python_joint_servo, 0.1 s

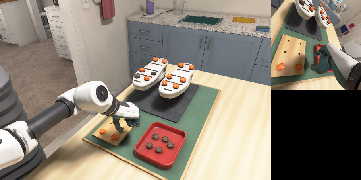R joints -24 58 117 27 -52 42, 379 -421 943, 1 -1 -100, 99 -16 1, 19, tips 15 23 124, 15 70 126, 6 44 73, -10 40 65, -21 39 60. Torso joints 453. Base. Camera 66 -824 1445, 55 62 -56, 73 -69 -4
arm.servo_j([-0.421, 1.006, 2.046, 0.464, -0.904, 0.734])
arm.gripper.move(0.019)
arm.move_thumb(0.015, 0.023, 0.124)
arm.move_index(0.015, 0.070, 0.126)
arm.move_middle(0.006, 0.044, 0.073)
arm.move_ring(-0.010, 0.040, 0.065)
arm.move_little(-0.021, 0.039, 0.060)
torso.move(0.453)
base.move(0.000, 0.000, 0.000)

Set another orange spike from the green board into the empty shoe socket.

arm.servo_j([-0.430, 0.851, 2.180, 0.359, -1.050, 0.690])
arm.move_middle(0.006, 0.043, 0.074)
arm.move_ring(-0.010, 0.040, 0.066)
